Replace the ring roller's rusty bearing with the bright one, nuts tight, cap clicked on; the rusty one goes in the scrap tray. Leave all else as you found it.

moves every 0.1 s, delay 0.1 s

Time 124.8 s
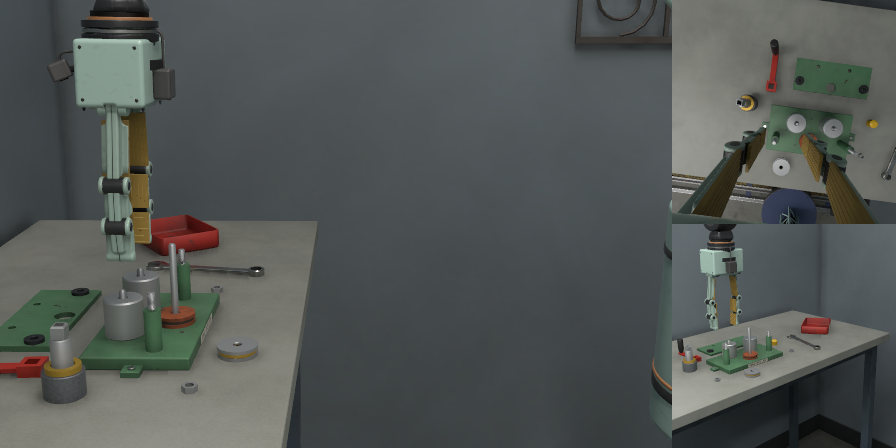C514 R440568515498600499503501600071e536416523

R519494540
R515506530501500498500
R510520520
R504533510
R501539503
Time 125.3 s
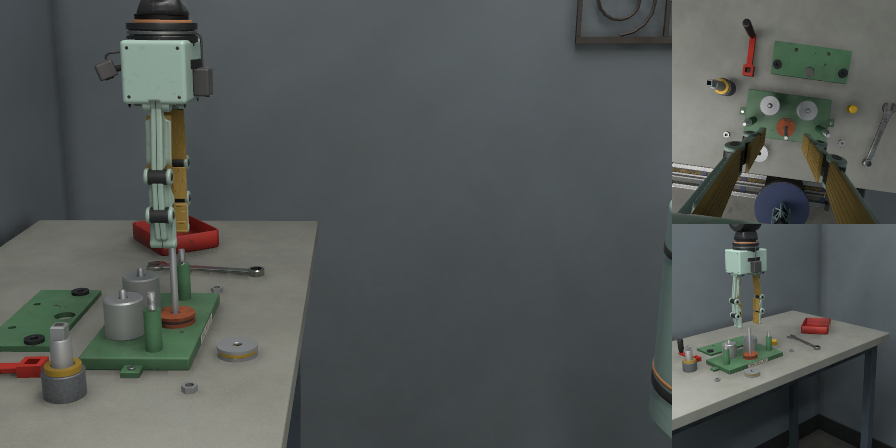C514 R446575526500600499503501600071e537415531

R500542500
R500541499
R500539500
R500535500
R500525500
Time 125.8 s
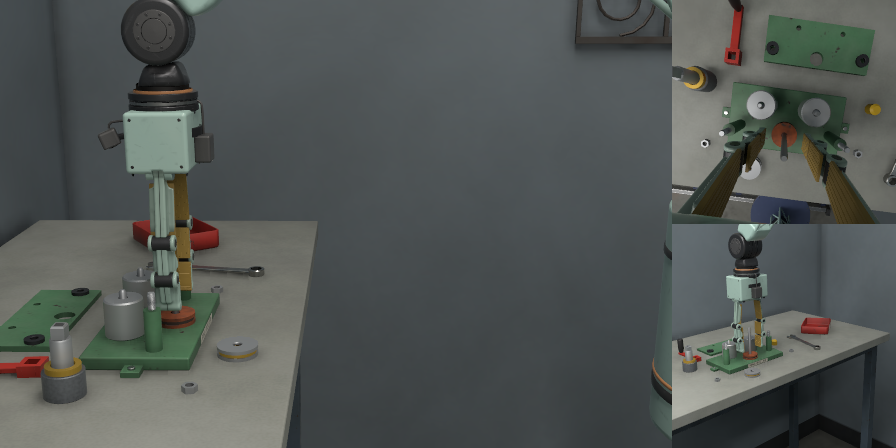C514 R446597526501600500503500600071e527427530

R500514500
R500505500
hold
hold
R500500500500500500470
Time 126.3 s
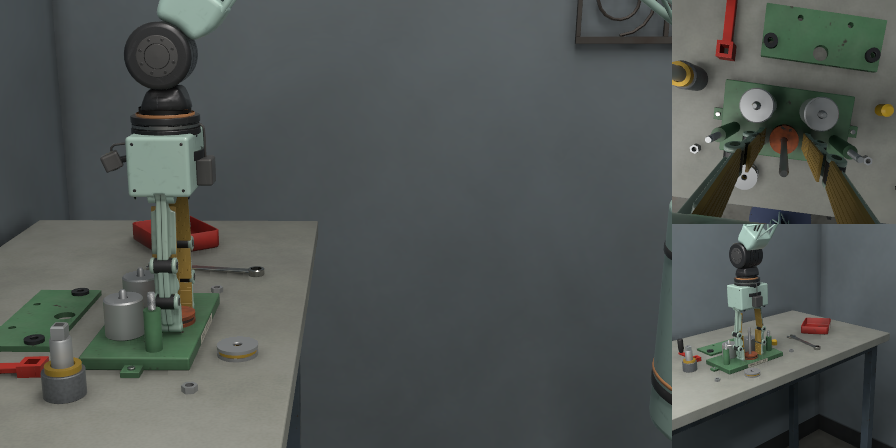C514 R446600526500600500503500600071e526428530

hold
hold
hold
hold
hold
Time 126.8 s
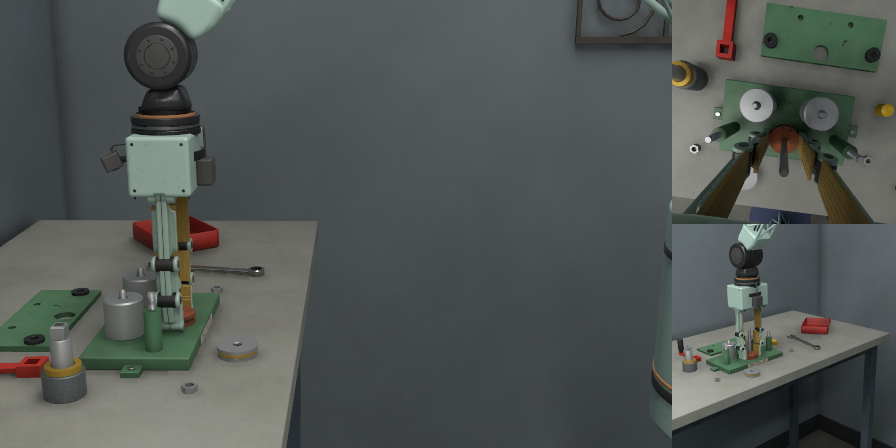C514 R446600526500600500503500600053e525429530

hold
hold
R500491500
R500481500
R500467500
R500459500
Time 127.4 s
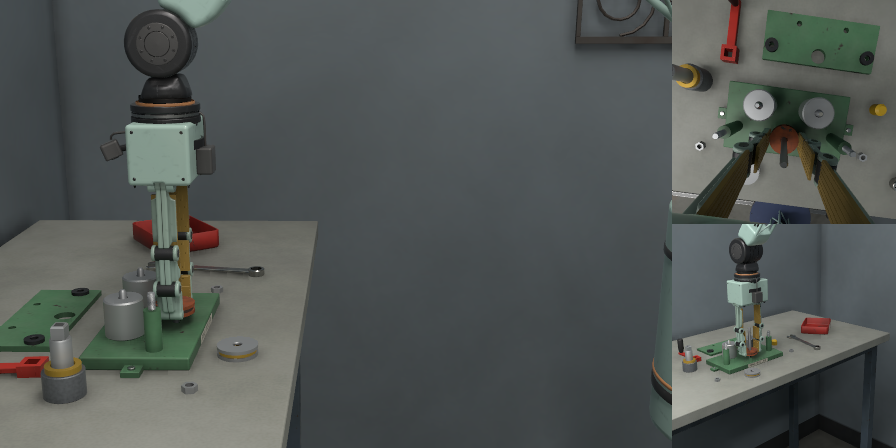C514 R446591526500600500503500600053e529424531

R500454500
R500454500
R500457501
R499461504
R497475516
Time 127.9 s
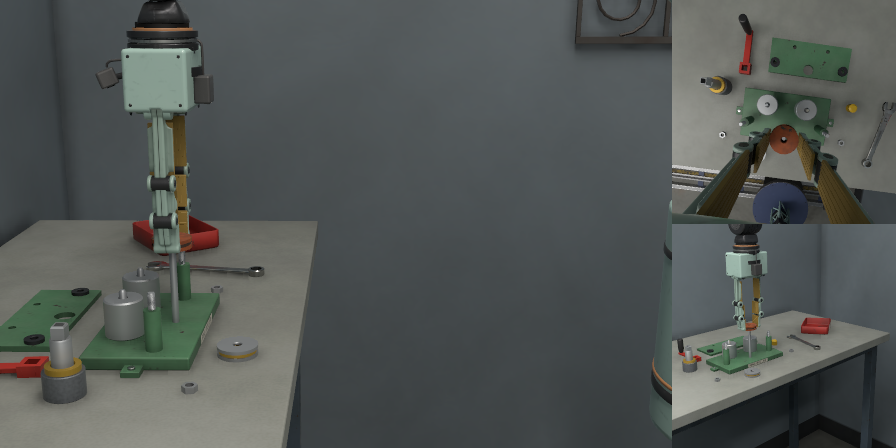C514 R446568528500600500503500600053e540412531

R494491529
R491505542
R491509550
R491511554
R490512554
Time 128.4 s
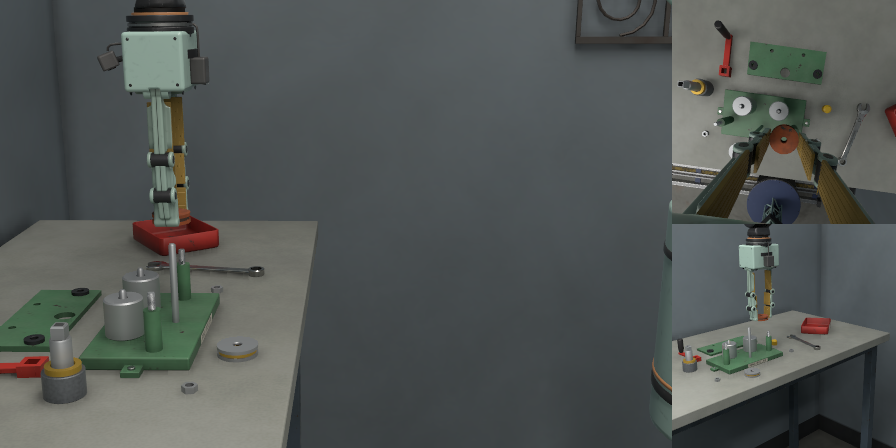C514 R442570550501600499503501600053e536416544

R490512554
R490512553
R490511553
R490512553
R491511554
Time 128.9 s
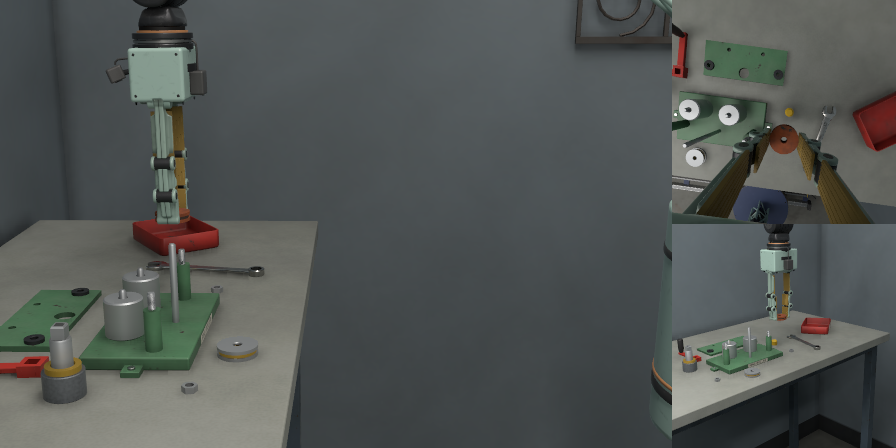C514 R437577581501600499503501600053e531424561

R490511554
R490512554
R489512553
R490512553
R490511554
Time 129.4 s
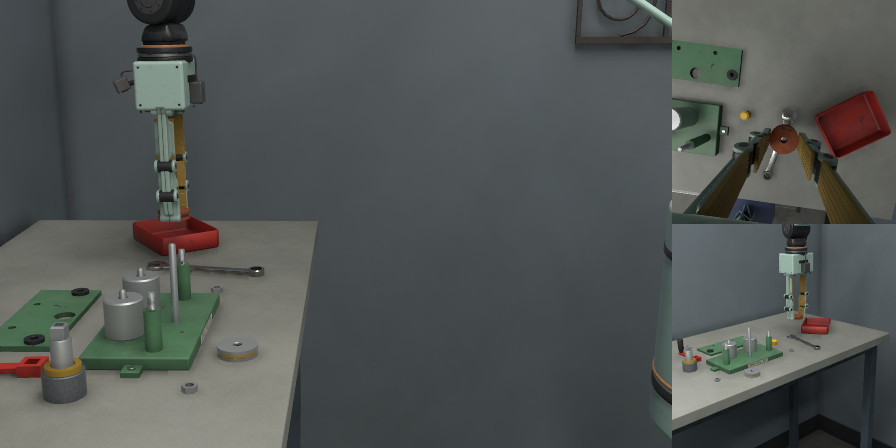C514 R431584610501600498503502600053e526436578

R490512553
R490512553
R490512553
R490511549
R493508537
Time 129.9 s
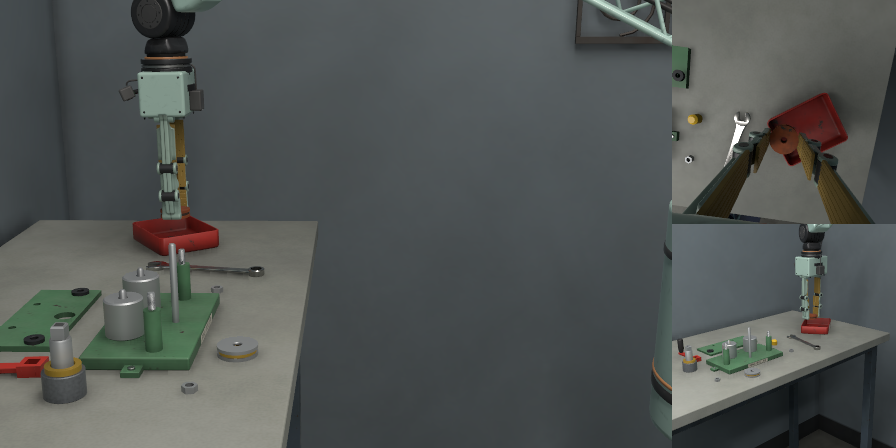C514 R427590636501600498503502600053e523452595

R495505524
R497501511
hold
hold
R500499499
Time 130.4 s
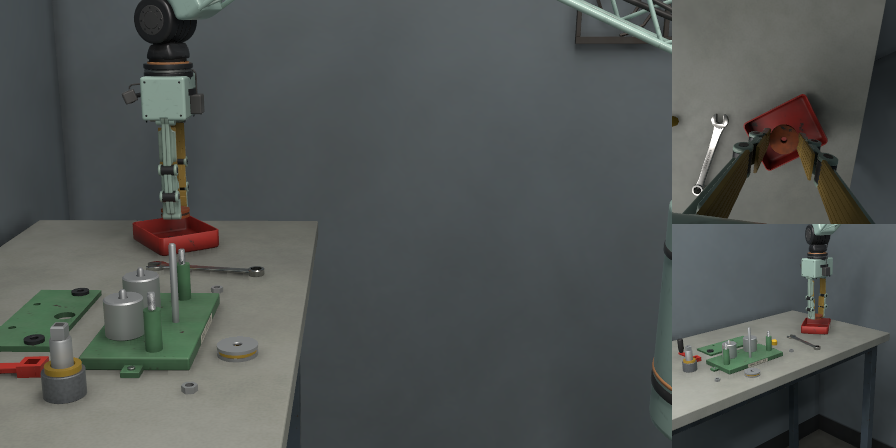C514 R426591643500600500503500600053e522455598

hold
R499500500
R498500502
R498506502
R499516501
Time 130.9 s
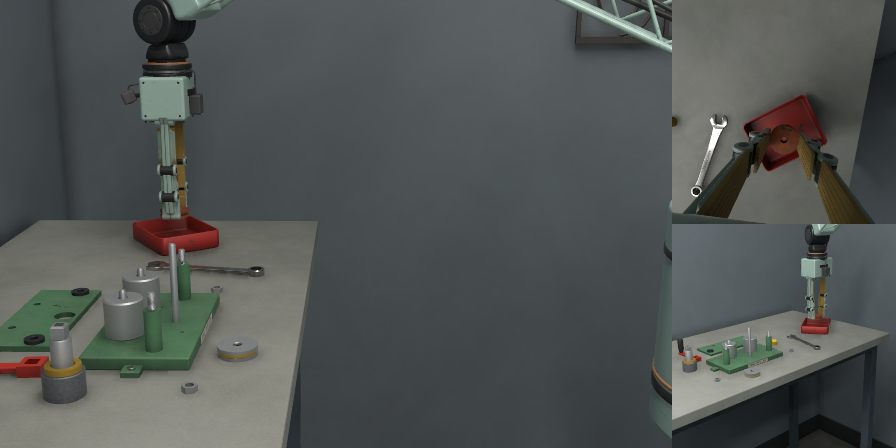C514 R425592643500600500503500600053e522457598

R499524500
R500524500
R500519500
R500514500
R500507500
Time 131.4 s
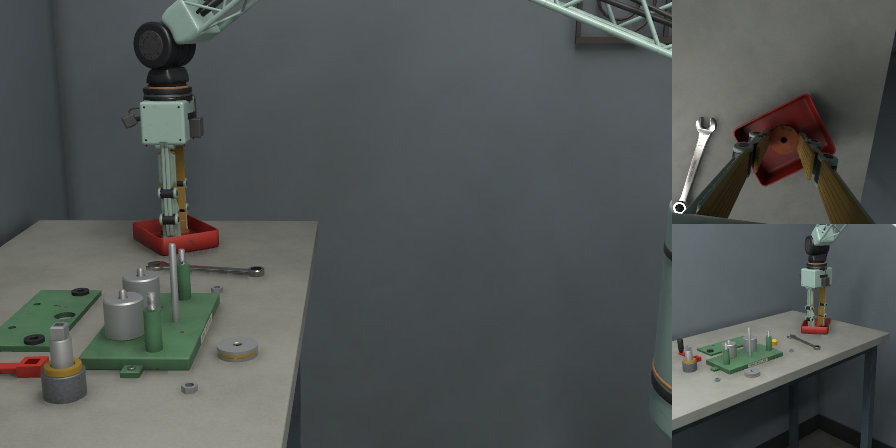C514 R425604643501600500503500600053e519463599

R500501500
R500501500500500501515
hold
R500501500500500500500
hold
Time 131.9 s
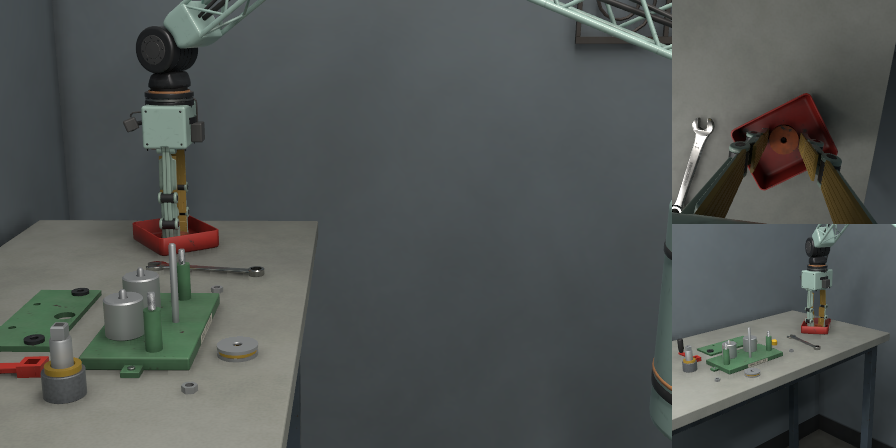C514 R425604643500600500503500600068e519463600

hold
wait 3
R500491500
R500481500
R500467499
R501459496500500500504
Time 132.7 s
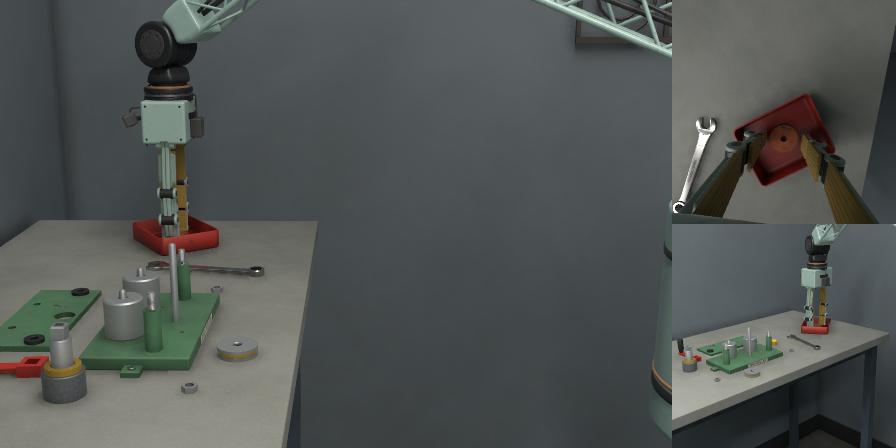C514 R425598643500600500503500600068e521459599

R505454486
R509458474
R512473461
R516486453
R518495449
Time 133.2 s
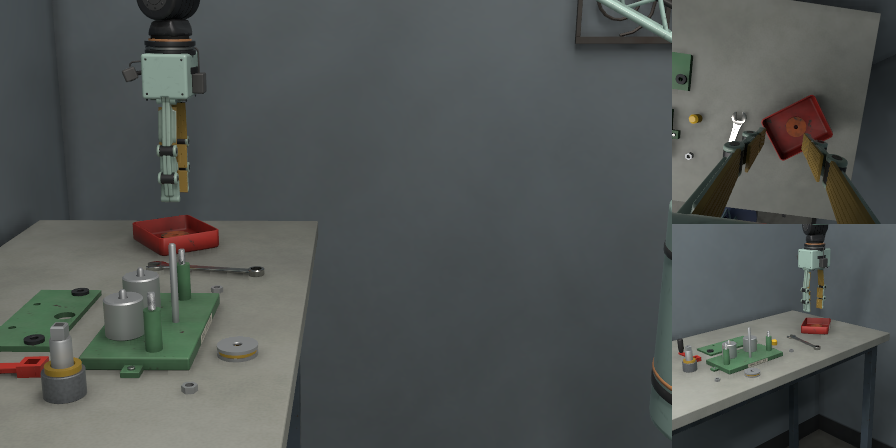C514 R429579630498600500503500600072e528439588

R518498448
R517500447
R518500447
R518499448
R517499448
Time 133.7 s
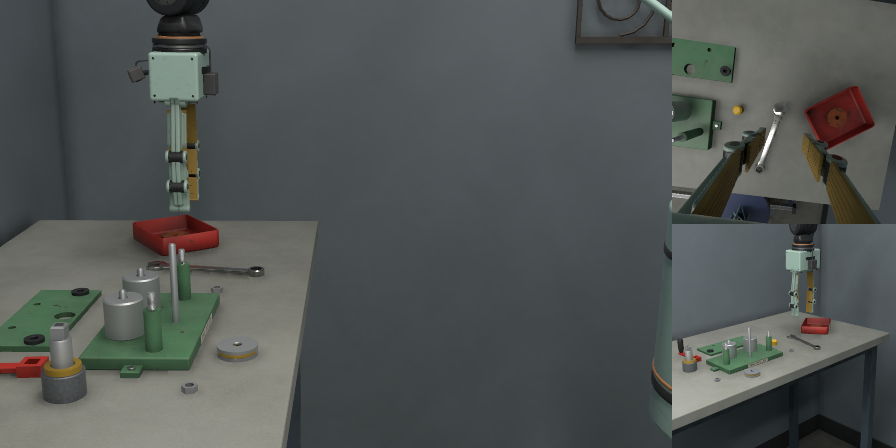C514 R439578602498600501503499600072e533425571

R517500448
R518500448
R518500448
R517500448
R517500448
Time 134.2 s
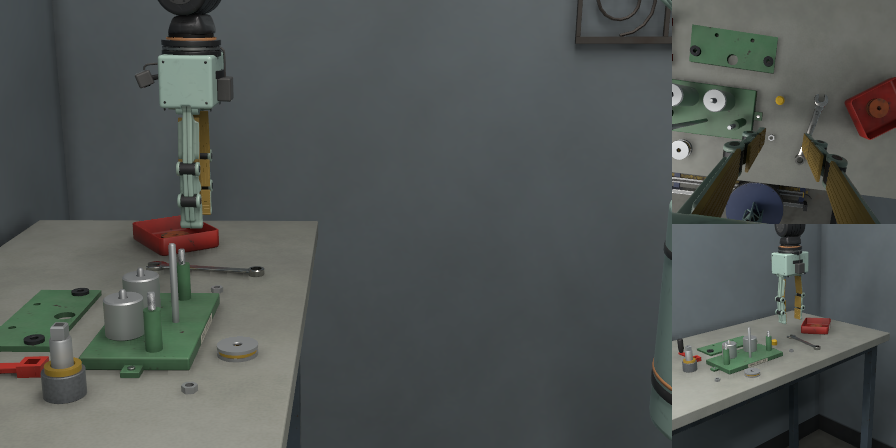C514 R448578574498600501503499600072e538416555

R518499448
R518499448
R517500448
R517500448
R518500448
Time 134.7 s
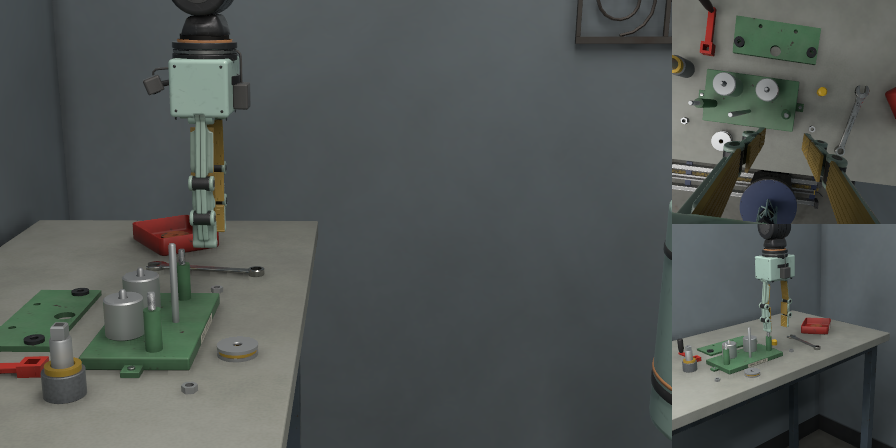C514 R457578545499600501503499600072e542409539

R517500448
R517501448
R517508450
R515516453
R512530464
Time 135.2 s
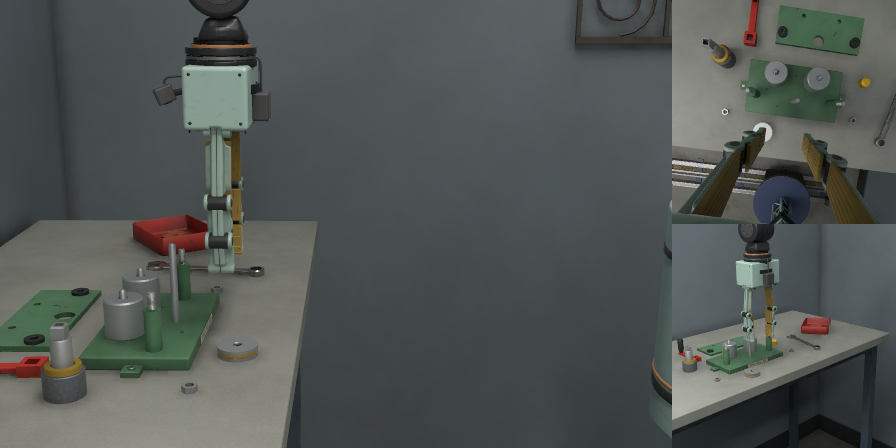C514 R467580517499600501503499600072e545408523

R508539476
R503535488
R501524496
R500511500
hold
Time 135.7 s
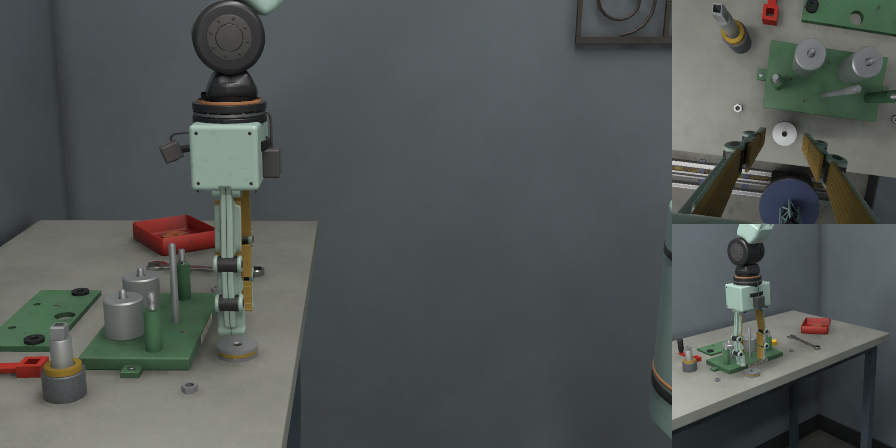C514 R469596508500600501503499600072e538416518

hold
hold
R500505501
R500511501
R500517501
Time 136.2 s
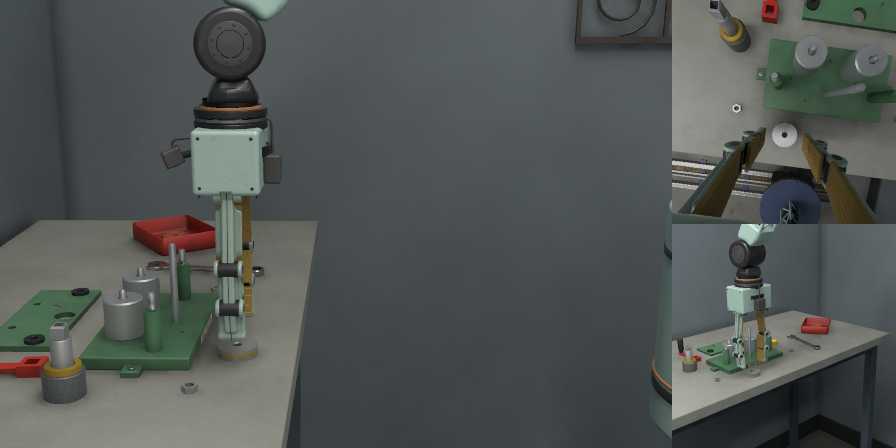C514 R470597508500600500503500600072e537417519

R500519500
R500515500
R500510500
R500503500500499500500
hold
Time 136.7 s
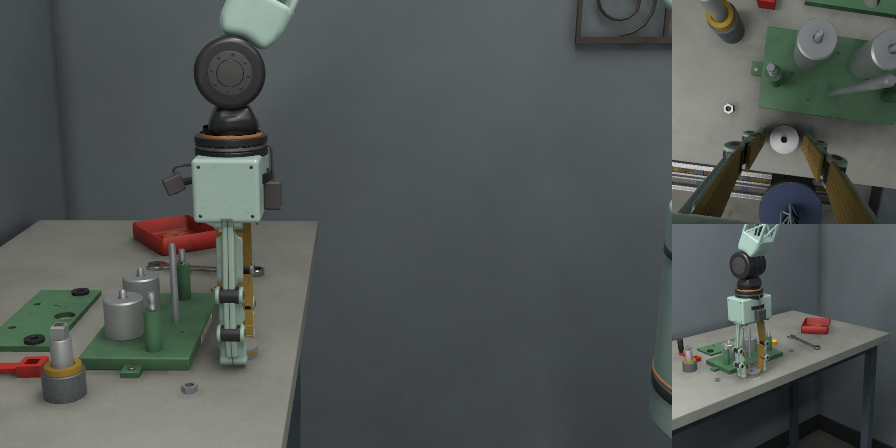C514 R470605508500600500502500600072e533421518

R500500500500500500500
R500500500500500500469
hold
hold
hold
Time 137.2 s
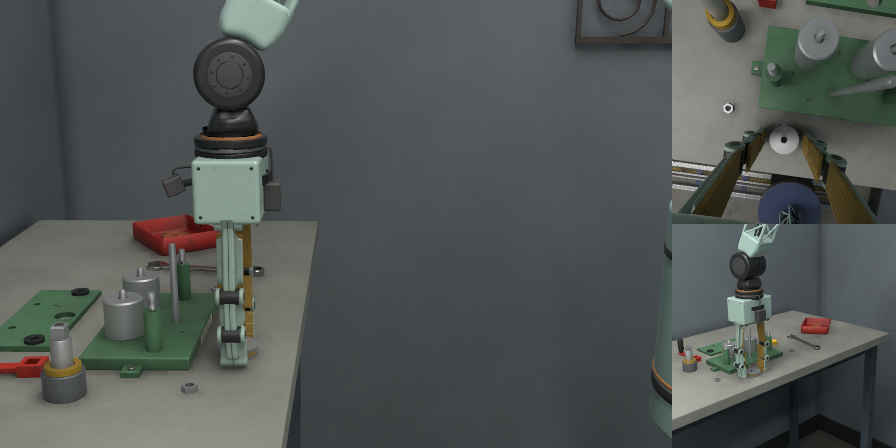C514 R470605508500600500502500600059e533421518

hold
hold
hold
hold
R500493500
R500484500
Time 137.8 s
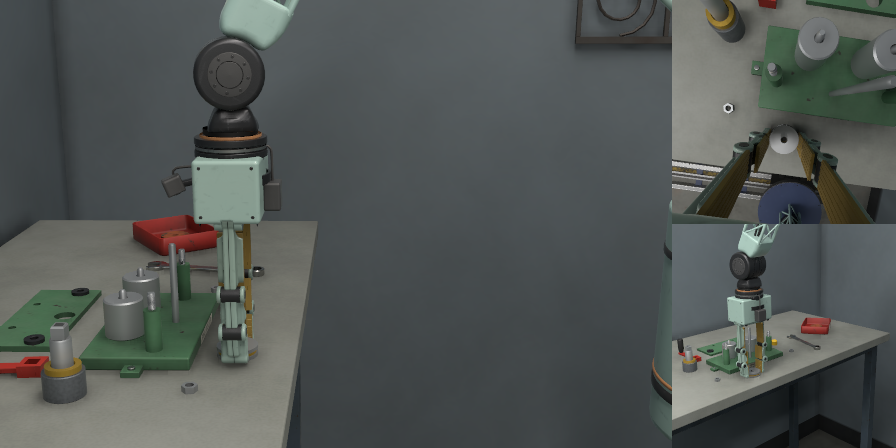C514 R469604508500600500502500600052e533420518

R497469502
R493459505
R488454510
R483455514
R478458516
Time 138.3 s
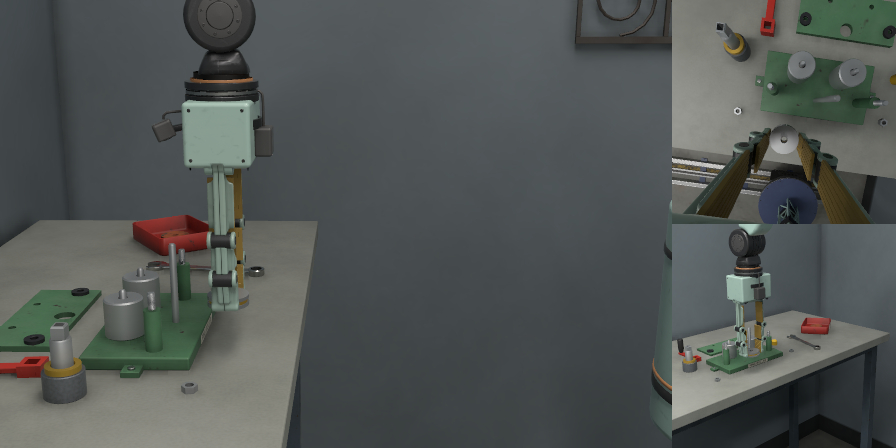C514 R465583512500600500502500600052e542410522

R476460518
R475462519
R476464518
R476471517
R478480517
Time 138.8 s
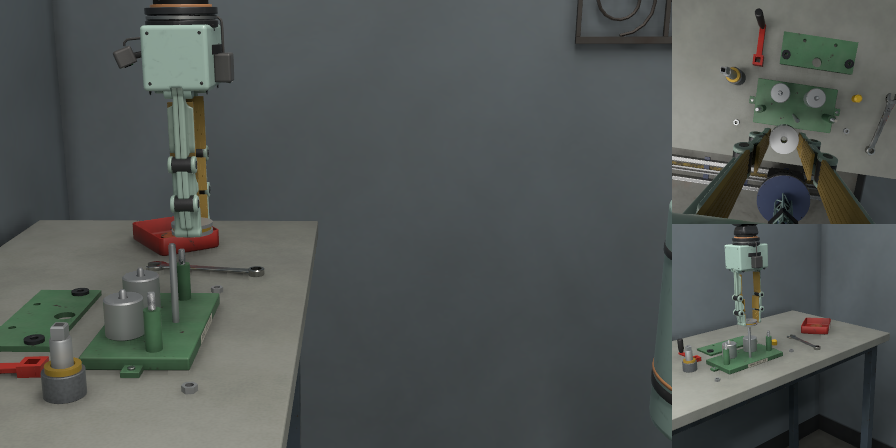C514 R452563522501600499502501600052e545407529

R482501513
R487520509
R493526505
R498518502
R501508499
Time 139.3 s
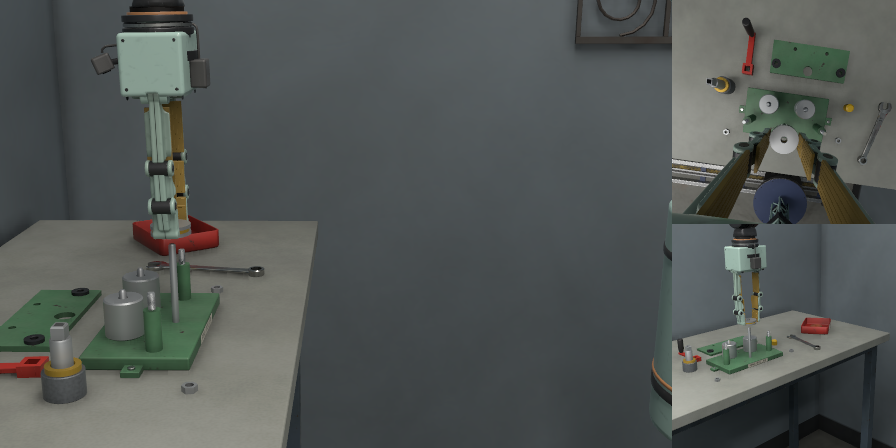C514 R446570527501600500502500600052e539413531

R501502499
hold
hold
R500500500
R500501500
R500503500
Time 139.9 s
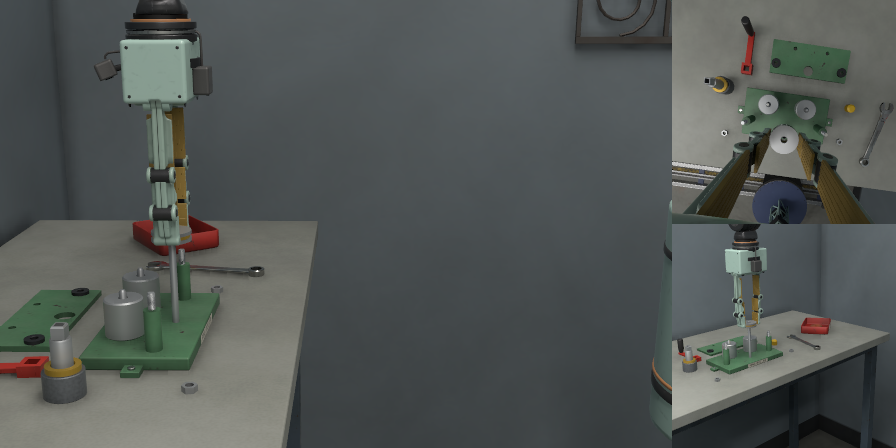C514 R446571526500600500502500600052e539413531

R500505500
R500505500
R500504500
R500503500
R500502500
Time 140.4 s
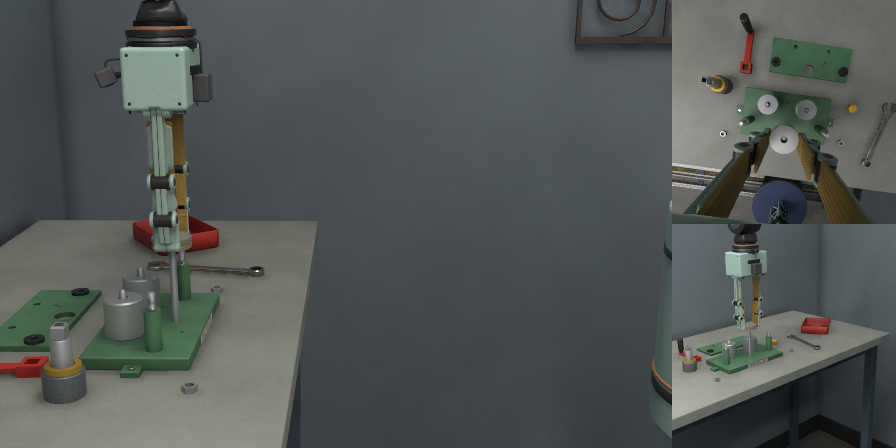C514 R446573526500600500502500600052e537414531

hold
hold
R500506500
R500514500
R499525500
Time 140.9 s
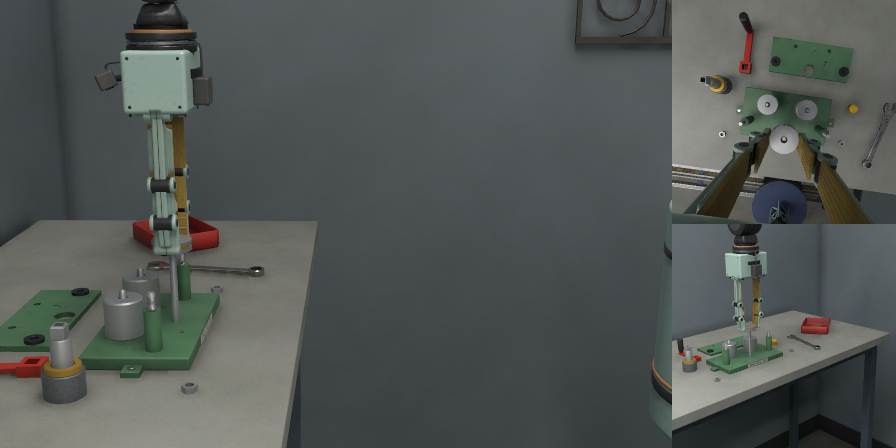C514 R446576526500600500502500600052e536416531

R500531500
R500536500
R500536500
R500530500
R500523500
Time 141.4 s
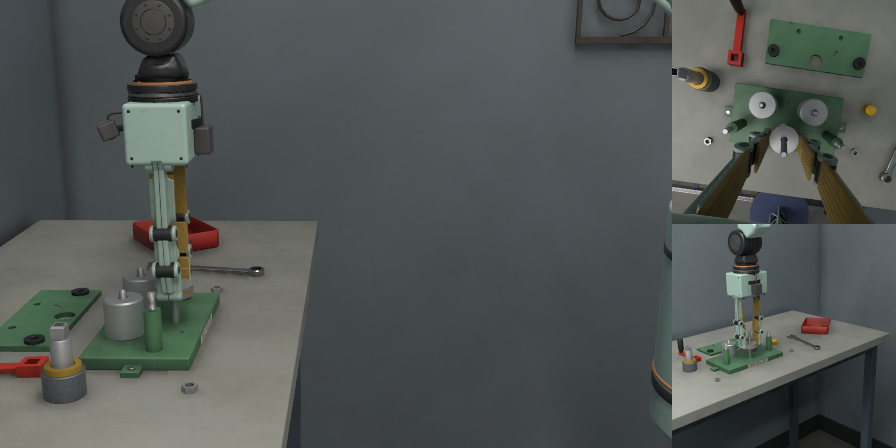C514 R446594526501600500502500600052e528426530

R501515500
R500510500
R500504500
R500501500500500500516
hold
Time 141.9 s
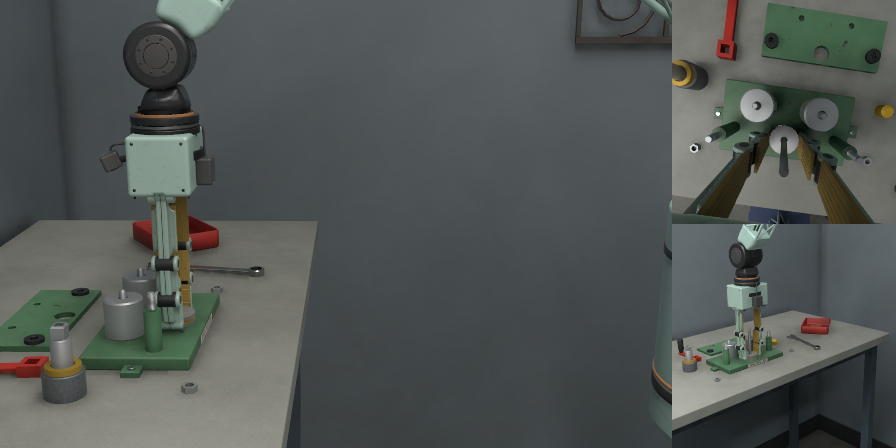C514 R446600526500600500502500600052e525429530

hold
hold
hold
hold
R500492500
R500483500
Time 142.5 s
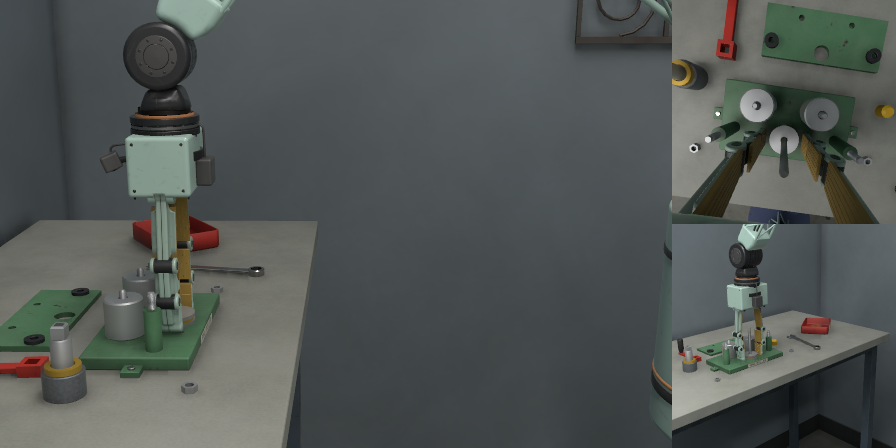C514 R446600526500600500502500600068e526428530

R500470500
R500462500
R500457500
R500457500
R500459499
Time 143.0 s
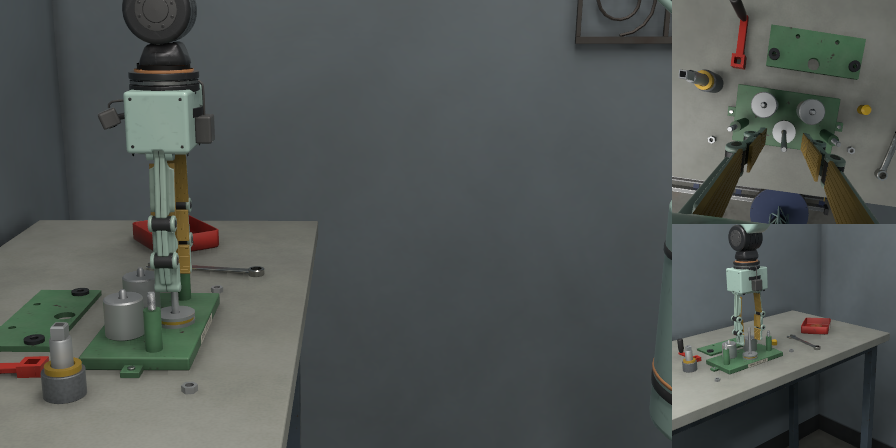C514 R446582526500600500502500600068e535417531

R499462497500500499477
R493472488
R488486477
R482500466
R479509458
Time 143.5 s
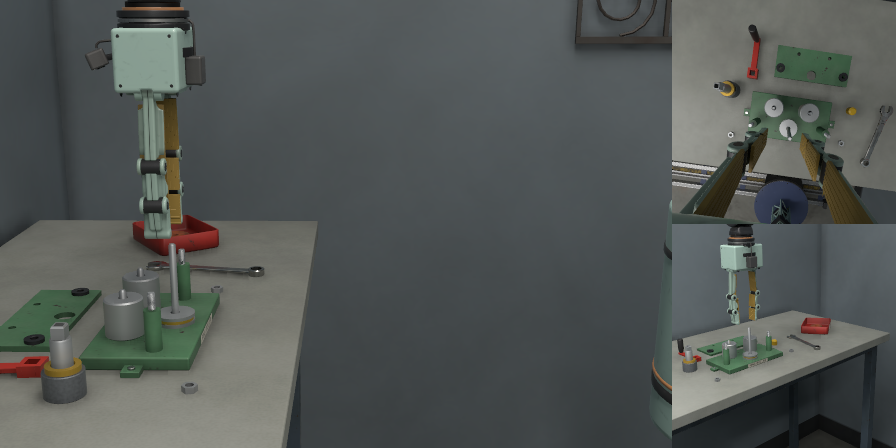C514 R443567520501600500502500600051e537415526

R477513454
R477513453
R477512453
R476513453
R477512455
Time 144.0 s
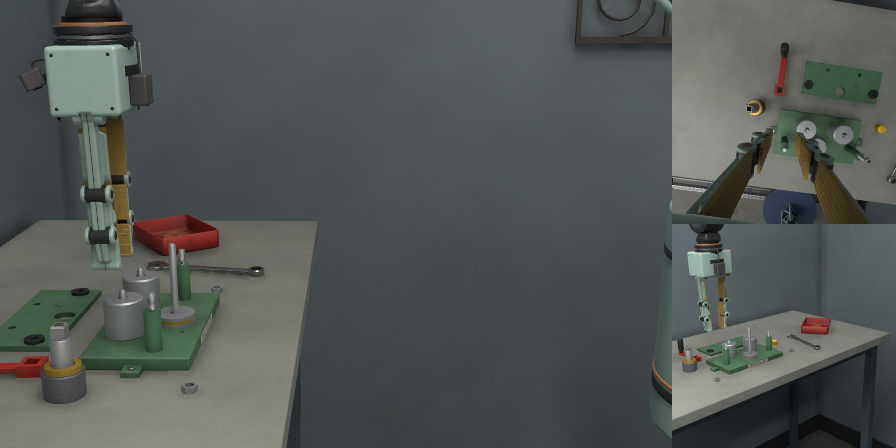C514 R430573495502600501502499600045e527429511

R480511460499501502500
R485509470
R491506482
R495503492
hold
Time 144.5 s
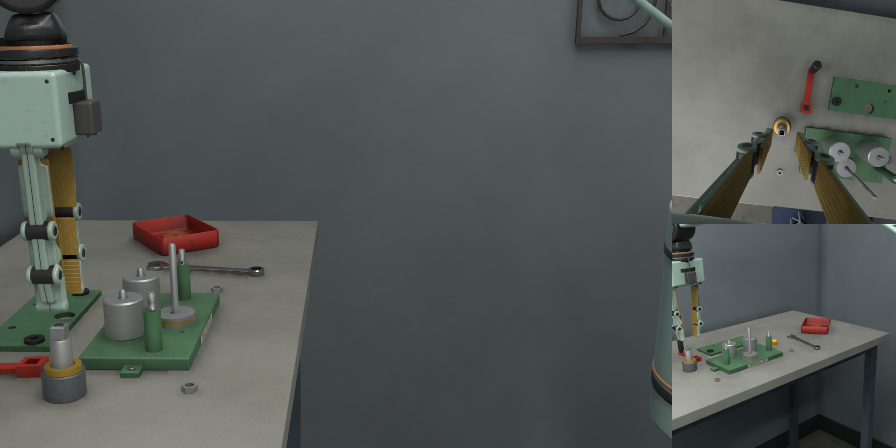C514 R422577479501600501503499600045e523438503

hold
hold
R500506501
R501512500499500500500
R500520500
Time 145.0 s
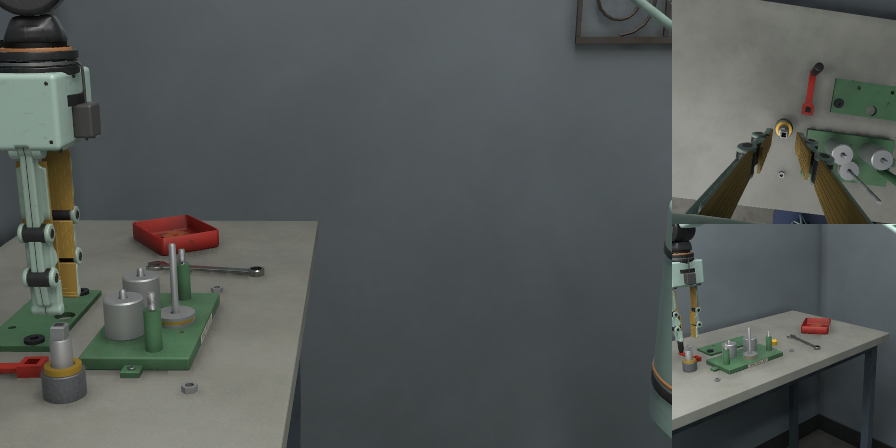C514 R422579479500600500503500600045e522438504

R500525500
R500527500
R500523500
R500516500
R500511500
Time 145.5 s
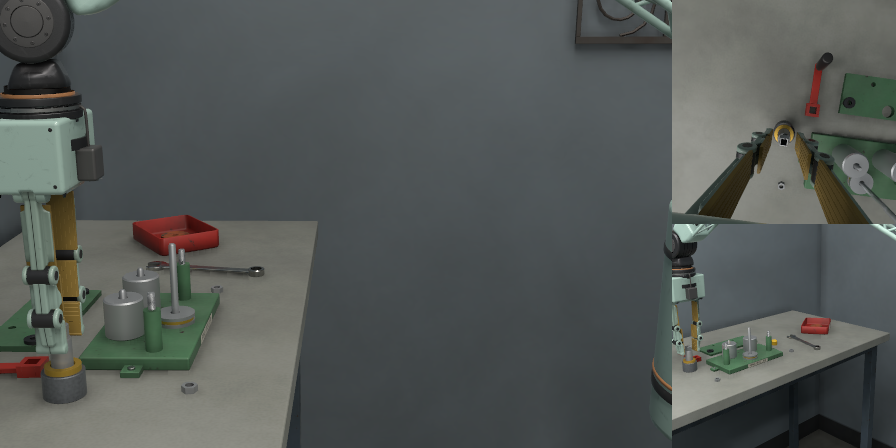C514 R422591479501600500503500600045e519445503

R500505500
hold
hold
R501500500500500501467
hold
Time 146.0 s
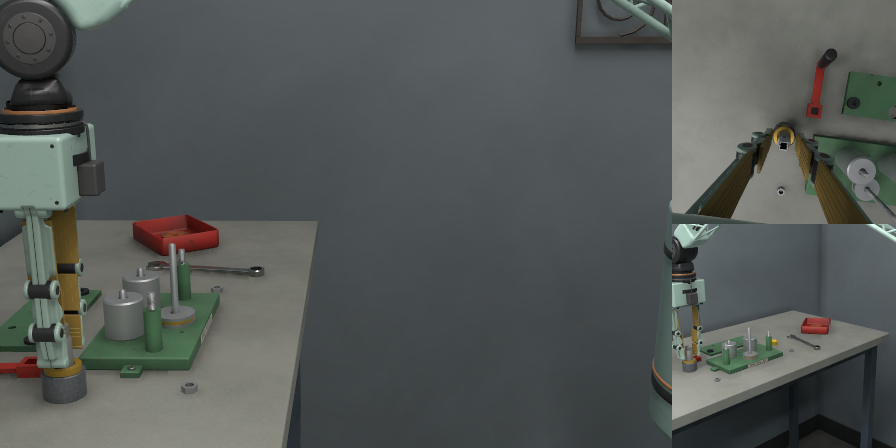C514 R422593479500600499503501600045e519445503

R500499500500500500500
hold
hold
hold
hold
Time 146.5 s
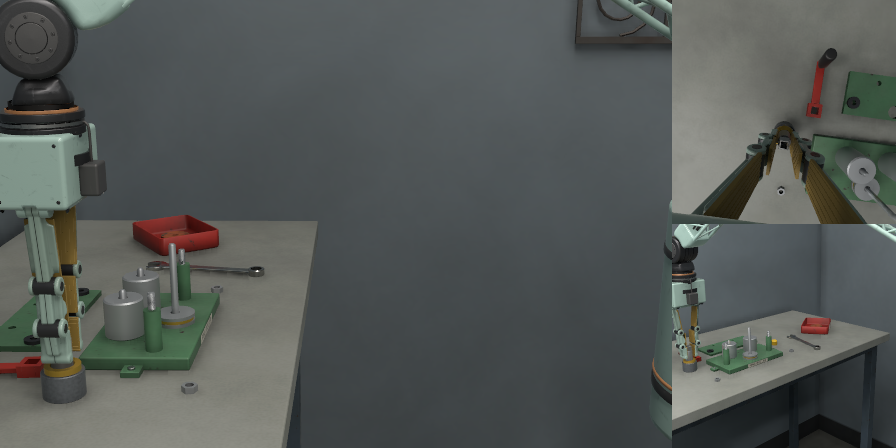C514 R422593479500600500503500600024e519445503

hold
R500493500
R500484501
R503469506
R506458512
R511457522
R516463531
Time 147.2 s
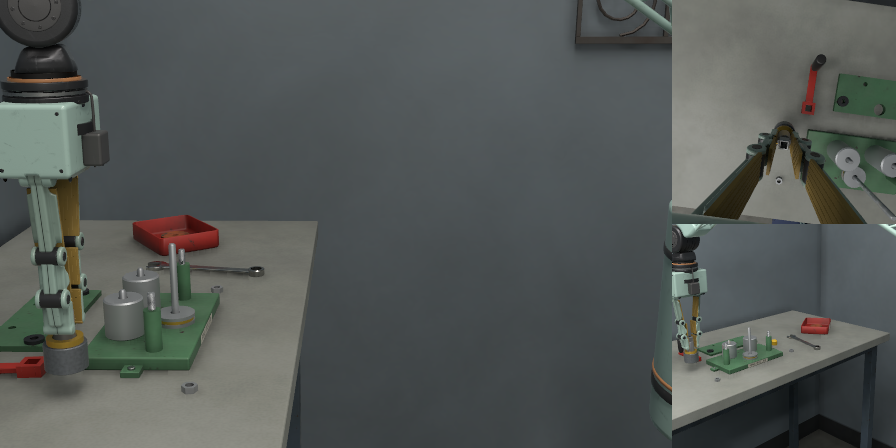C514 R424580482499600499503501600024e525434507

R519470537
R520471539
R519471539
R519472540
R520472539
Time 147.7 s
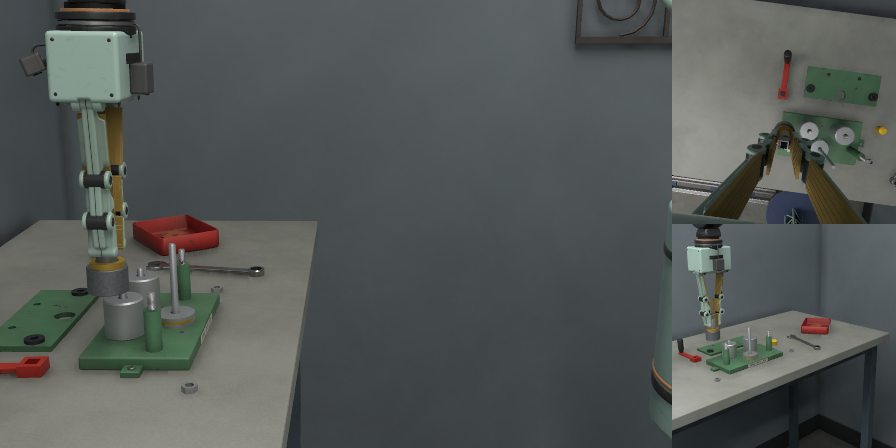C514 R434565502499600499503501600024e536417520

R520472539
R518473537
R516479534
R514493528
R511507522
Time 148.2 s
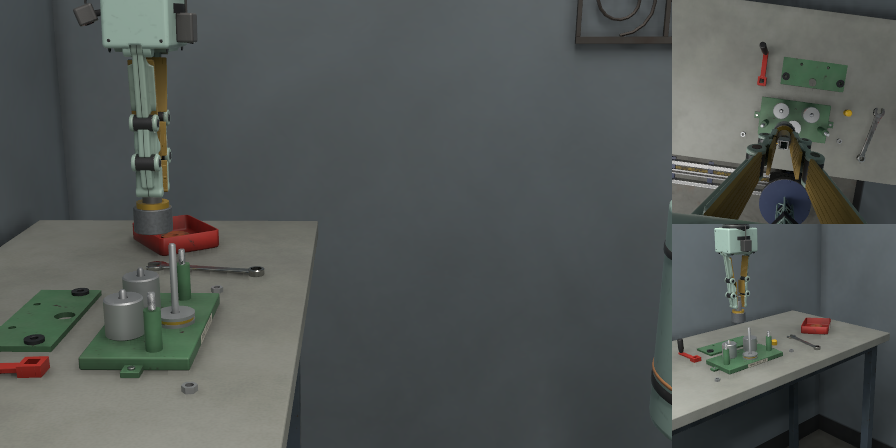C514 R444553522499600499503501600024e546406530

R506516513
R502514505
R500508500
hold
hold
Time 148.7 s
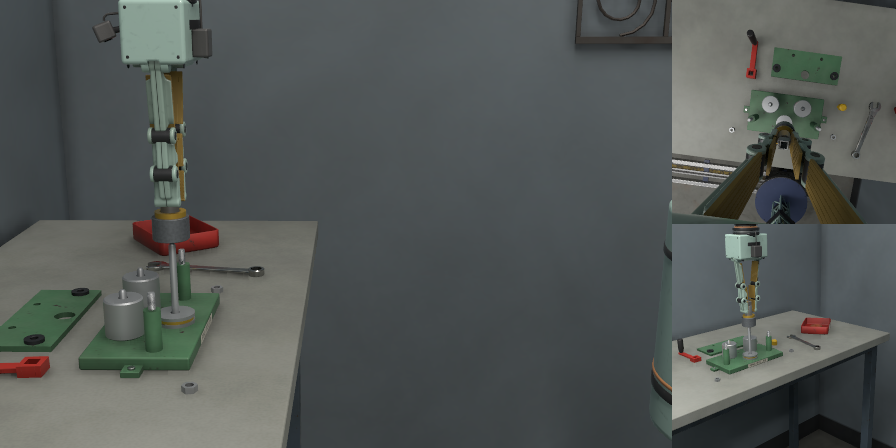C514 R446560527500600500503500600024e544408531

hold
hold
R500500500
R500501500
R501502500
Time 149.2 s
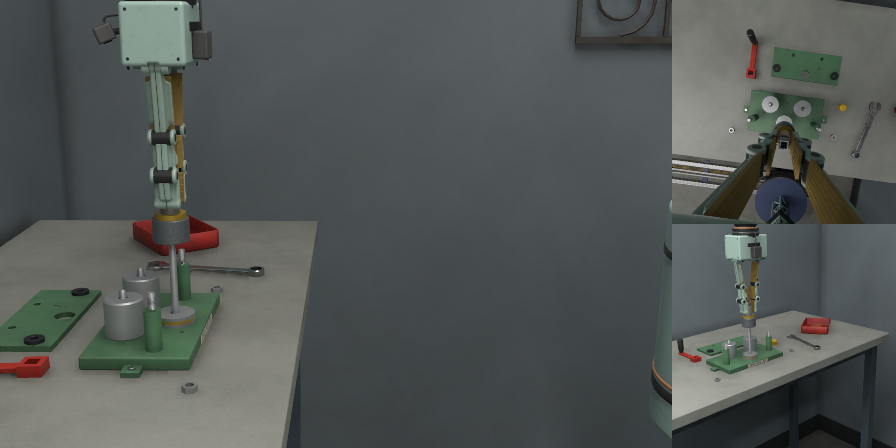C514 R446560527500600499503501600024e544408531

R501502500
R500503500
R499503500
R500502500
R500501500
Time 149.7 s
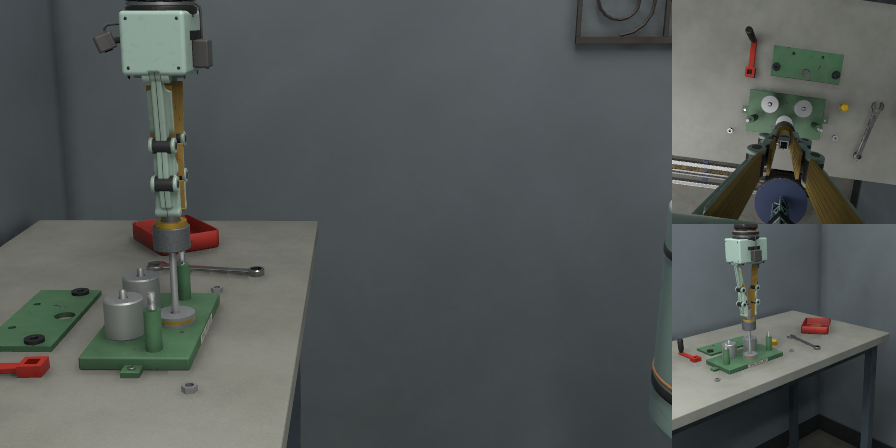C514 R446563527500600499503501600024e543409531

hold
hold
hold
R500504500
R500511500
R500520500
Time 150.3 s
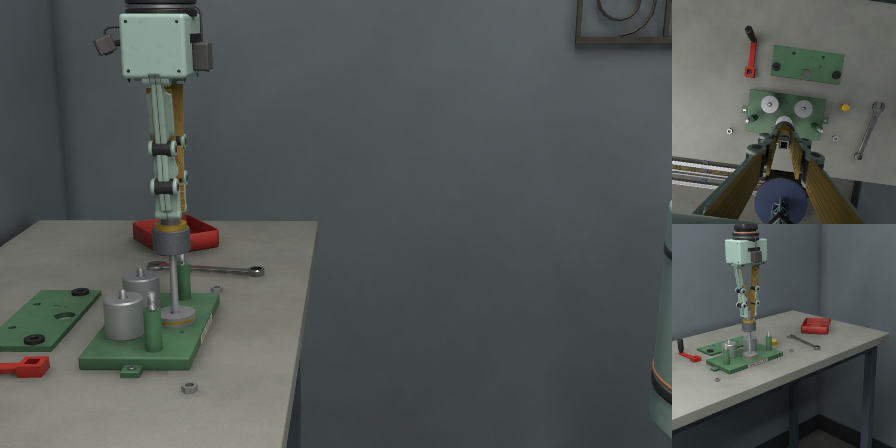C514 R446565527500600499503501600024e541411531

R501525500
R501528500
R501526500
R500523500
R500519500
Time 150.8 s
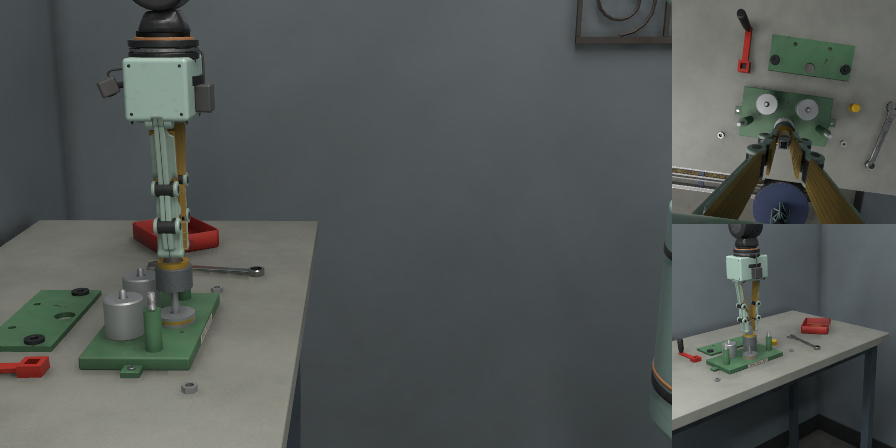C514 R446581527500600499503501600024e535417531

R500513500
R500508500
R500503500
R501500500500500500517
hold
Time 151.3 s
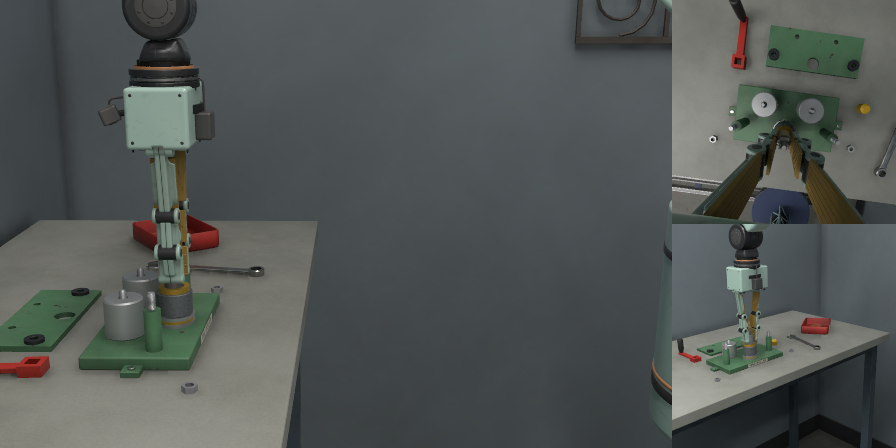C514 R446585527500600499503501600024e532420531

hold
R500500500
hold
hold
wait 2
R500493500
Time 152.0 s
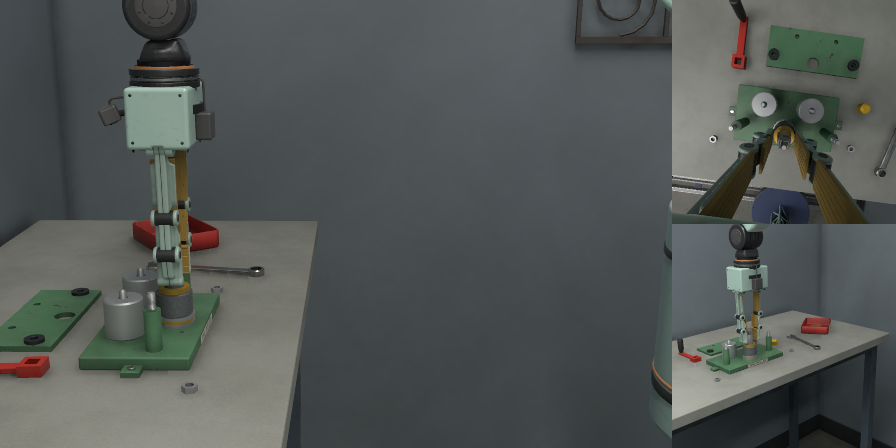C514 R446585527500600499503501600041e532420531

R500483500
R500471500
R500464500500499500540
R497462501500497500540
R492467502500493500540
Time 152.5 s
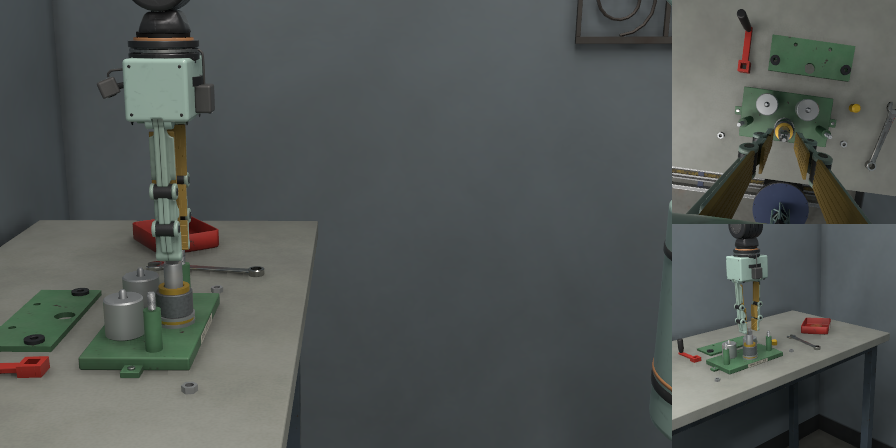C514 R446572527499600499501501600047e539412531

R482486504500486499540
R475503506500478499540
R466517508500470499536
R461522510500465500500
R457525511500463501500
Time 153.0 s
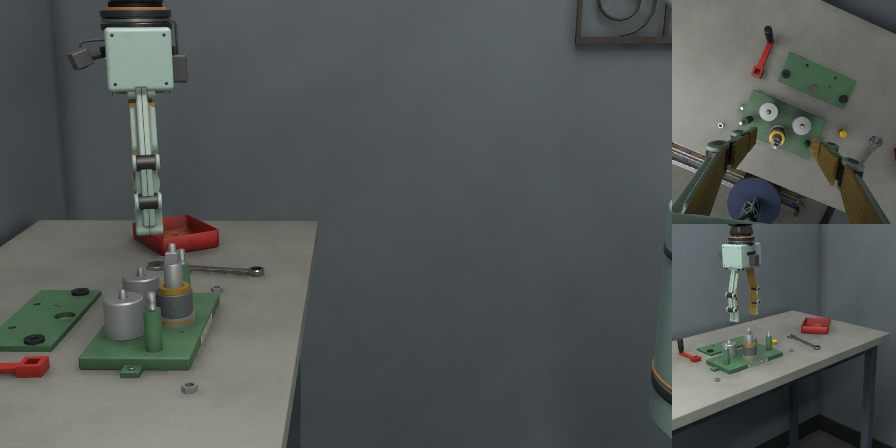C514 R434569530501600499463501593117e530423533

R457525512500462501500
R457524512500461502500
R456525511500461502500
R456525511500462503500
R457525511500463503500
